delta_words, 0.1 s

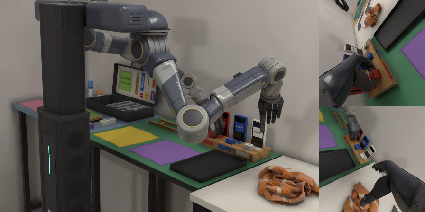R 365 424 1421, 0 100 0, 30 0 95, 96, tips 15 -12 123, 21 106 124, 4 106 125, -13 107 122, -28 104 102. L 243 565 1773, 20 96 18, -68 1 73, 26, tips 15 -26 124, 24 -68 125, 7 -68 125, -10 -43 56, -22 -42 51. Base. Camera 628, 1 25 97, 100 -2 0

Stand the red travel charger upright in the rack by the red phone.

R right 0t500500500 L down 5 close 15t503475492i498512497m499512496r500500500l500500500 B500500500
